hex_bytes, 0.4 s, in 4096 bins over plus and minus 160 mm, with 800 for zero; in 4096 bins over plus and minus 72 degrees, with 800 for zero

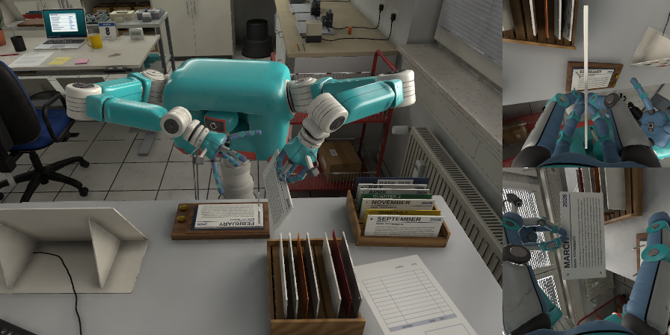R -35 578 841, 83 50 -24, -14 61 78, 126, tips 0 -95 107, 95 0 109, 0 95 109, -95 0 109. L 72 580 786, -42 90 11, -55 -16 -82, 4, tips 0 8 123, 9 0 123, 0 -9 123, -8 0 123. Base. Camera 1583, -1 57 82, 100 2 0

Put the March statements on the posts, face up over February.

7F47ECBA28058007F900080080080080080080080080080080080080078D7168067CE7B4A45FFF80080080080F80D7FF80080080080280D7FC800800800
